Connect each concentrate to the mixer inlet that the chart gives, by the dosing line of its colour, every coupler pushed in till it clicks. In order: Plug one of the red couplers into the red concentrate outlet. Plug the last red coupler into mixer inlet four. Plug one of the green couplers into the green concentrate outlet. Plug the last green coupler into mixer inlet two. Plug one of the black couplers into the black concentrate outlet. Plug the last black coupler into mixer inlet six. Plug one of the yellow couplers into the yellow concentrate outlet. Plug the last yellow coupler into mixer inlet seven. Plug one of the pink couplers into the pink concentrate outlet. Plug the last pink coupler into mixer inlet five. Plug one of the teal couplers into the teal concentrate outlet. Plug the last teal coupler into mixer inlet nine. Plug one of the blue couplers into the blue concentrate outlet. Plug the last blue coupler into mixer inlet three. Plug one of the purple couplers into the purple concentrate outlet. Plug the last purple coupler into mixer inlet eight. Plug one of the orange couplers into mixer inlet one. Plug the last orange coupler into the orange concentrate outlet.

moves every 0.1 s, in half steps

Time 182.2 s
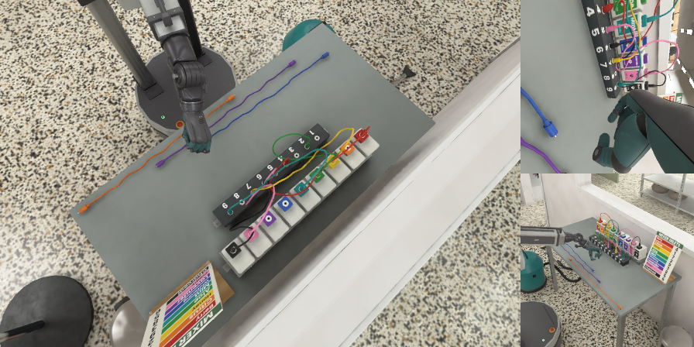C574 R448712332447577465563509423007t518529604i518567605m506536587r491532579l482532570e445662390

R475588536483528491500
R486582521492516495500
R495562512498508500500
R500534504
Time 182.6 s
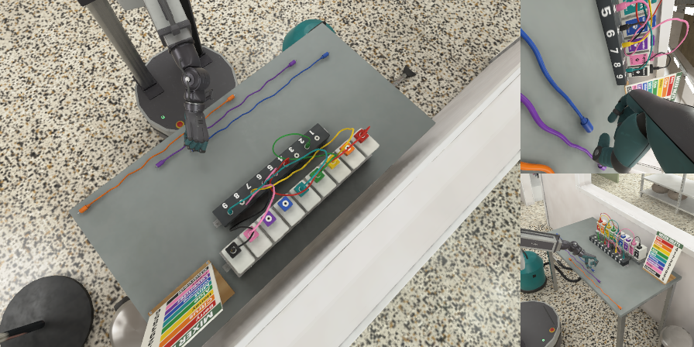C574 R444726337445577466552500415007t518529604i518567605m506536587r491532579l482532570e445676397

hold
R500502500
hold
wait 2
R504510498
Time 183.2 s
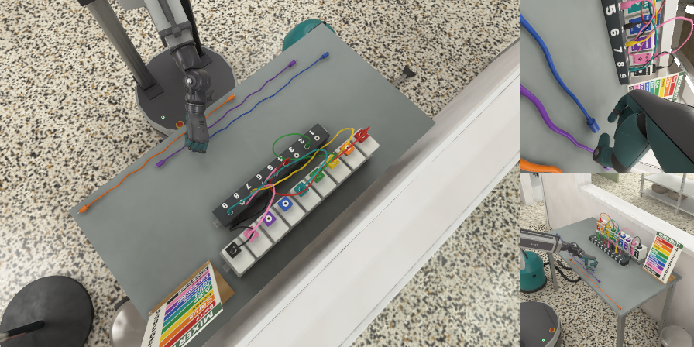C574 R444729338445576467552500414007t518529604i518567605m506536587r491532579l482532570e445678397

R506518500500498498500
R504522500
R502520498500498500500
R500520498
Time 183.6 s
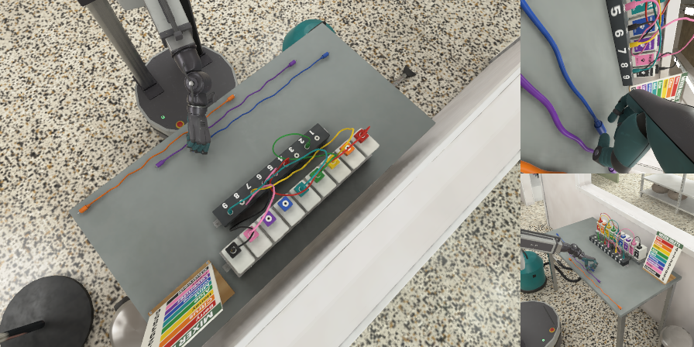C574 R445733338446577466553500415007t518529604i518567605m506536587r491532579l482532570e446681397

R500518498
R500516500
R500514498
hold
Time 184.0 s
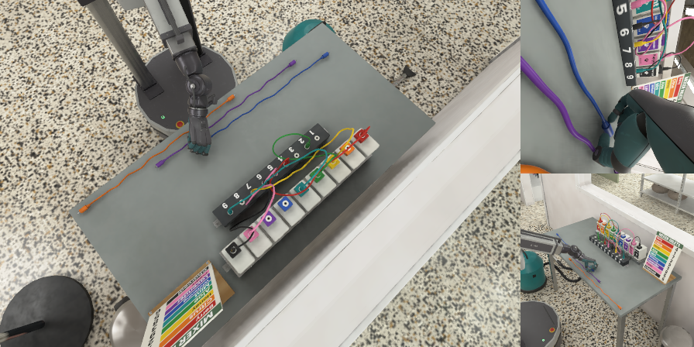C574 R445736338445577466553500415007t518529604i518567605m506536587r491532579l482532570e446684397

hold
hold
Rt500501500i500498500
R500504498t500505500i501495499
